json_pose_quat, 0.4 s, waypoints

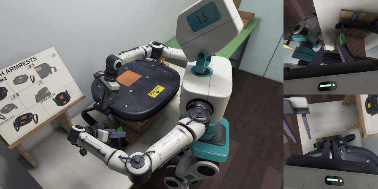R 538 167 314, 23 29 -93, 80 -60 1, 10. L 420 263 242, -36 -66 -66, 93 -22 -28, 60. Base. Camera 86 816 1057, 25 -71 -66, -95 -31 -3
{"right": {"position": [0.538, 0.167, 0.314], "rotation": [0.081, -0.877, -0.441, -0.171], "gripper": 0.010}, "left": {"position": [0.420, 0.263, 0.242], "rotation": [0.141, 0.679, 0.607, -0.388], "gripper": 0.060}, "base": [0.000, 0.000, 0.000]}

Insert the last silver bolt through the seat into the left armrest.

{"right": {"rotation": [0.085, -0.879, -0.435, -0.175], "gripper": 0.025}, "left": {"position": [0.419, 0.263, 0.242]}}
